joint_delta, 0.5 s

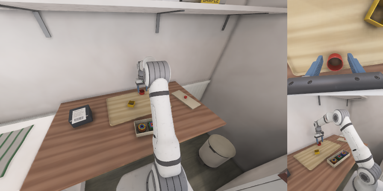R joints 10 35 76 0 69 -7, 669 -109 63, -1 0 -100, 5 100 0, 63. Torso joints 396. Base. Camera 6 121 560, 74 -27 -62, -34 -94 0

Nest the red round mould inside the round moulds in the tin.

R499550425501517495500
